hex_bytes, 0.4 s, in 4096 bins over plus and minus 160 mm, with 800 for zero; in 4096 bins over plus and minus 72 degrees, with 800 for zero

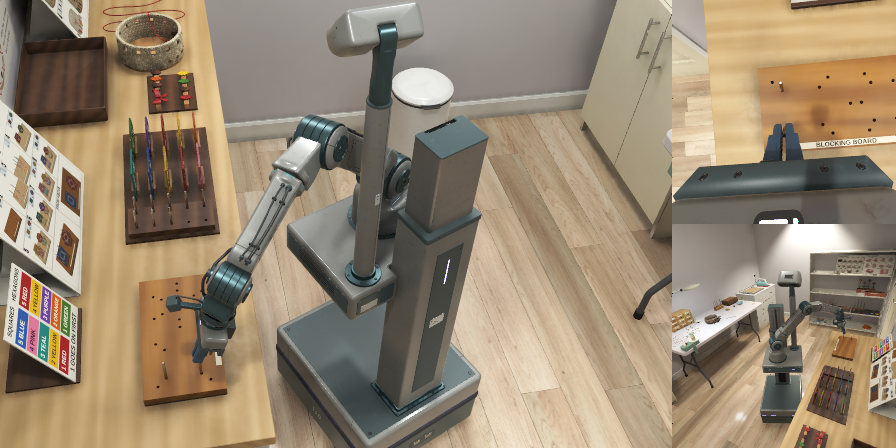R -228 1365 954, -33 94 -6, -19 0 98, 4. Base. Camera 1458, 3 71 70, 100 -4 0

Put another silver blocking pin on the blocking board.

7AE8028E2800800800FEF800800800
